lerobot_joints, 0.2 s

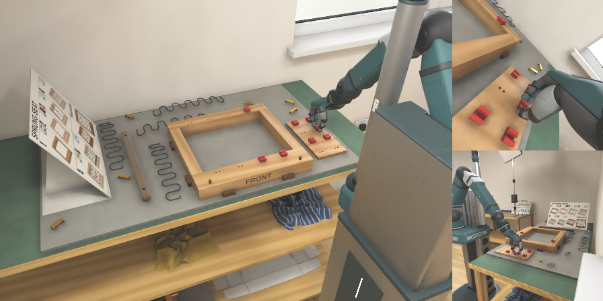R joints -89 30 112 1 -1, 55 565 41, 1 0 -100, 0 100 0, 18, tips 15 29 124, 21 63 125, 4 63 126. Torso joints 569. Base. Camera -668 -417 830, 28 74 -61, 93 -36 -1
{"j1.pos": -89.1, "j2.pos": 30.4, "j3.pos": 111.7, "j4.pos": 0.9, "j5.pos": -1.0, "grip.pos": 19, "thumb_x.pos": 15.0, "thumb_y.pos": 29.3, "thumb_z.pos": 124.1, "index_x.pos": 21.3, "index_y.pos": 62.9, "index_z.pos": 125.3, "middle_x.pos": 3.8, "middle_y.pos": 62.7, "middle_z.pos": 125.6, "t1.pos": 569.1, "forward.pos": 0.0, "left.pos": 0.0, "turn_left.pos": 0.0}

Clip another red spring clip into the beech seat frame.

{"j1.pos": -89.1, "j2.pos": 30.1, "j3.pos": 111.8, "j4.pos": 1.0, "j5.pos": -1.0, "grip.pos": 1, "thumb_x.pos": 16.0, "thumb_y.pos": 43.3, "thumb_z.pos": 120.1, "index_x.pos": 20.3, "index_y.pos": 53.9, "index_z.pos": 122.3, "middle_x.pos": 4.8, "middle_y.pos": 56.7, "middle_z.pos": 123.6, "t1.pos": 569.1, "forward.pos": 0.2, "left.pos": 0.0, "turn_left.pos": 0.0}
